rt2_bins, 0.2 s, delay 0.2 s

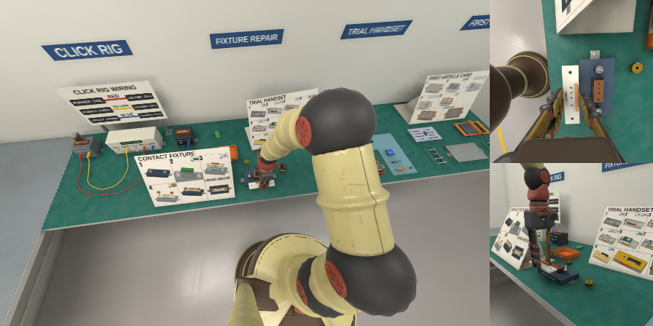R 428 169 79, 0 0 -100, 96 29 0, 33. Base. Camera 41 203 939, 50 7 -87, 15 -99 0

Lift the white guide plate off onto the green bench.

0 128 128 113 128 129 128 207 128 128 128
